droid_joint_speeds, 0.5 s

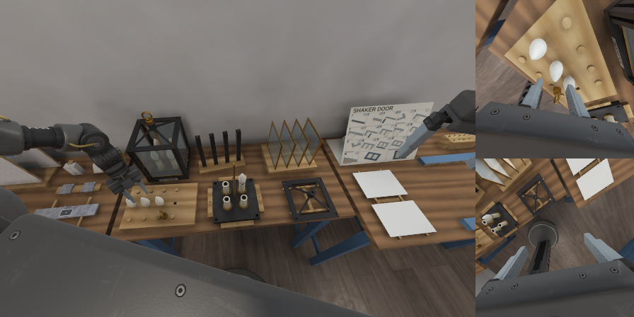R joints -33 140 53 121 -72 37 163, 429 -309 506, 0 0 -100, 0 -100 0, 110. L joints 84 71 -125 96 -52 13 -8, 341 489 109, -17 -27 -95, 85 -52 -1, 45. Torso joints 934. Base. Head 14 52. Camera 124 18 773, 60 15 -79, 25 -97 0

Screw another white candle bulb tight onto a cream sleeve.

[-0.01, 0.01, 0.00, -0.01, 0.00, 0.00, -0.01, 0.00, -0.16, -0.09, 0.00, -0.14, 0.14, 0.02, -0.03, 0.59, 0.000, 0.000, 0.000, 0.000, 0.00, 0.00]
